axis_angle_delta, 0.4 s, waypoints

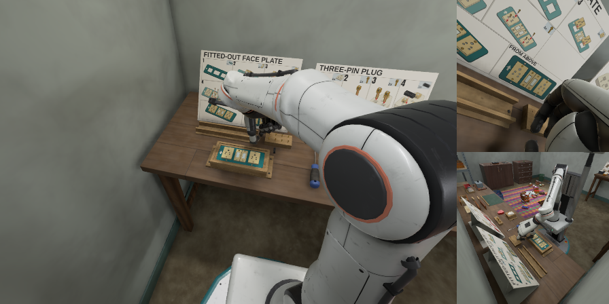R 576 156 62, -13 -19 -97, 91 -40 -4, 4, tips 24 49 154, 26 85 157, 8 62 105, -14 57 93, -30 55 85. Base. Camera 18 173 606, 65 13 -75, 20 -98 0

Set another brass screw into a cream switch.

position: 5.8 -5.9 -0.2; rotation: -0.89 0.45 -0.04 11.1; gripper: 0.4; thumb: 0.0 0.0 0.0; index: 0.0 0.0 0.0; middle: 0.0 0.0 0.0; ring: 0.0 0.1 0.0; little: 0.0 0.0 0.0
base: 0.0 0.0 0.0
